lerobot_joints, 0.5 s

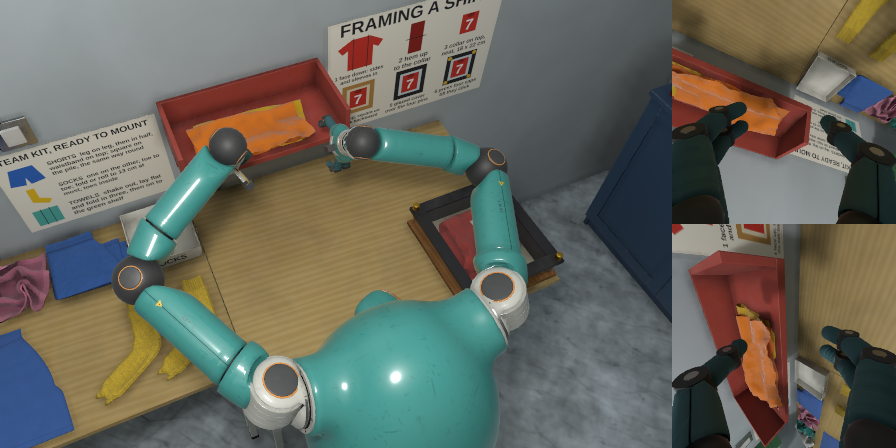R joints 89 50 -52 105 54 -91 -114, 582 -112 392, 72 2 -70, -70 -2 -72, 82, tips 0 -50 146, 12 49 147, -12 49 147. L joints 100 57 -55 95 -103 95 168, 563 160 438, 53 0 -85, -30 94 -19, 82, tips 0 50 146, 12 -49 147, -12 -49 147. Torso joints 486. Base. Camera -374 307 1491, 53 -25 -81, -41 -91 1
{"right_j1.pos": 89.1, "right_j2.pos": 50.1, "right_j3.pos": -52.0, "right_j4.pos": 105.0, "right_j5.pos": 54.4, "right_j6.pos": -91.0, "right_j7.pos": -114.0, "right_grip.pos": 65, "right_thumb_x.pos": 0.0, "right_thumb_y.pos": -50.3, "right_thumb_z.pos": 145.8, "right_index_x.pos": 11.5, "right_index_y.pos": 49.0, "right_index_z.pos": 146.9, "right_middle_x.pos": -11.5, "right_middle_y.pos": 48.8, "right_middle_z.pos": 146.6, "left_j1.pos": 99.8, "left_j2.pos": 56.6, "left_j3.pos": -55.1, "left_j4.pos": 94.5, "left_j5.pos": -103.3, "left_j6.pos": 95.5, "left_j7.pos": 168.2, "left_grip.pos": 65, "left_thumb_x.pos": 0.0, "left_thumb_y.pos": 50.2, "left_thumb_z.pos": 145.7, "left_index_x.pos": 11.5, "left_index_y.pos": -48.8, "left_index_z.pos": 146.9, "left_middle_x.pos": -11.5, "left_middle_y.pos": -48.8, "left_middle_z.pos": 147.1, "t1.pos": 486.0, "forward.pos": 0.0, "left.pos": 0.0, "turn_left.pos": 0.0}

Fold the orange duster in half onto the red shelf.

{"right_j1.pos": 88.6, "right_j2.pos": 55.3, "right_j3.pos": -48.2, "right_j4.pos": 112.0, "right_j5.pos": 63.1, "right_j6.pos": -96.5, "right_j7.pos": -112.4, "right_grip.pos": 80, "right_thumb_x.pos": 0.0, "right_thumb_y.pos": -62.2, "right_thumb_z.pos": 145.9, "right_index_x.pos": 11.5, "right_index_y.pos": 60.3, "right_index_z.pos": 147.0, "right_middle_x.pos": -11.5, "right_middle_y.pos": 60.6, "right_middle_z.pos": 146.8, "left_j1.pos": 97.7, "left_j2.pos": 61.8, "left_j3.pos": -53.8, "left_j4.pos": 107.6, "left_j5.pos": -104.2, "left_j6.pos": 95.3, "left_j7.pos": 169.4, "left_grip.pos": 80, "left_thumb_x.pos": 0.0, "left_thumb_y.pos": 62.1, "left_thumb_z.pos": 145.8, "left_index_x.pos": 11.5, "left_index_y.pos": -60.7, "left_index_z.pos": 147.0, "left_middle_x.pos": -11.5, "left_middle_y.pos": -60.7, "left_middle_z.pos": 147.2, "t1.pos": 485.9, "forward.pos": 0.0, "left.pos": 0.1, "turn_left.pos": 0.0}
